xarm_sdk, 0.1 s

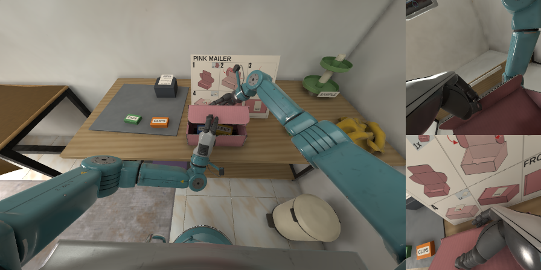R 654 -31 115, -18 89 -41, 56 -25 -79, 81, tips 15 -1 124, 21 94 126, 5 97 125. L 507 -29 186, 96 -25 10, 11 -1 -99, 0, tips 15 -37 123, 21 -49 125, 3 -50 123. Base. Head 2 53. Camera 164 3 541, 61 2 -79, 3 -100 0
right.set_servo_cartesian([654.5, -30.8, 114.9, -117.8, -27.2, 25.0])
right.set_gripper_position(720)
right.move_thumb(15.0, -0.9, 124.5)
right.move_index(21.3, 94.0, 125.8)
right.move_middle(4.6, 96.9, 125.3)
left.set_servo_cartesian([506.9, -28.7, 185.7, -84.0, 1.1, -104.2])
left.set_gripper_position(0)
left.move_thumb(15.4, -37.2, 123.2)
left.move_index(20.9, -48.6, 124.7)
left.move_middle(2.7, -50.4, 123.1)
base.move(0.0, 0.0, 0.0)
head.move(1.9, 52.5)

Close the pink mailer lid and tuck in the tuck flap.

right.set_servo_cartesian([653.7, -30.1, 114.3, -117.8, -27.3, 25.0])
right.set_gripper_position(695)
right.move_thumb(15.3, -0.1, 125.0)
right.move_index(21.3, 93.9, 125.7)
right.move_middle(3.6, 90.4, 124.8)
left.set_servo_cartesian([513.0, -28.9, 172.8, -89.6, 0.0, -104.1])
left.move_thumb(18.9, -63.2, 111.6)
left.move_index(18.5, -27.3, 112.9)
left.move_middle(4.4, -42.5, 119.0)
